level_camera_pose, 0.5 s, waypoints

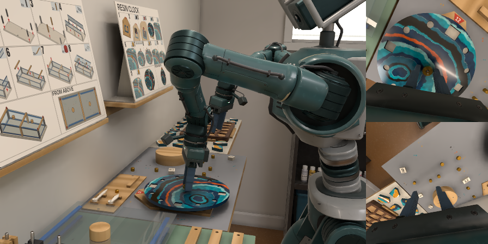R 131 339 1397, -17 98 10, -51 0 -86, 45. L 23 429 1063, -13 99 -1, -11 0 99, 34. Base. Camera 482, 1 22 97, 100 -2 0
R533585599483598510449500414045 L506607516487599499489500599034 B500500500

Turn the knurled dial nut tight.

L505608516500600500517500599034
